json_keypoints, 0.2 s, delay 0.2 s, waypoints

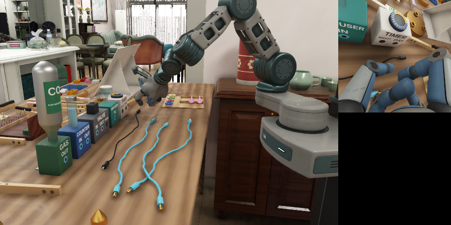R 544 -327 75, 34 -64 -69, -88 -48 1, 19, tips 0 -13 158, 21 0 125, 0 24 158, 23 0 99. Base. Camera 616 820 380, -14 -95 -29, -99 15 0
{"arm": {"points": [503.3, -250.2, 158.0, 561.2, -317.4, 74.9, 527.4, -336.0, 75.3], "thumb": [0.0, -13.4, 157.6], "index": [21.0, 0.0, 124.5], "middle": [0.0, 24.2, 157.6], "ring": [23.4, 0.0, 98.5]}, "base": [0.0, 0.0, 0.000]}

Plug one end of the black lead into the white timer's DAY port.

{"arm": {"points": [521.9, -290.9, 133.1, 565.7, -370.1, 52.1, 529.4, -381.3, 52.3], "thumb": [0.0, -13.5, 157.6], "index": [21.2, 0.0, 124.8], "middle": [0.0, 23.8, 157.1], "ring": [23.7, 0.0, 97.9]}}
